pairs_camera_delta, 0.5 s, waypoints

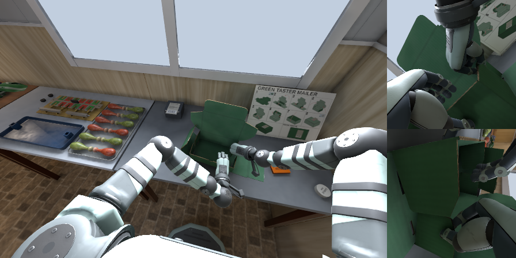R 229 111 740, 22 1 98, -95 -23 21, 0, tips 14 39 102, 13 47 105, 6 38 52, -8 36 47. L 149 166 683, 10 3 99, -11 99 -2, 48, tips 13 -9 105, 18 -70 105, 4 -70 106, -10 -70 102. Base. Camera 696, 0 -65 -76

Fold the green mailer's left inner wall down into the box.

R: position x=-8 y=+16 z=-14 rotation rx=+0.0 ry=-0.2 rz=-0.1 grip=+1 thumb thumb_x=+4 thumb_y=+30 thumb_z=-20 index index_x=+8 index_y=-35 index_z=-24 middle middle_x=+0 middle_y=+0 middle_z=+0 ring ring_x=+0 ring_y=+0 ring_z=+0 | L: position x=-3 y=+12 z=-9 rotation rx=+0.1 ry=+0.2 rz=+0.1 grip=-3 thumb thumb_x=+4 thumb_y=-4 thumb_z=+0 index index_x=+0 index_y=-1 index_z=+0 middle middle_x=+0 middle_y=+0 middle_z=+0 ring ring_x=+0 ring_y=+0 ring_z=+0 | base forward=+0 left=+0 turn_left=+0.0
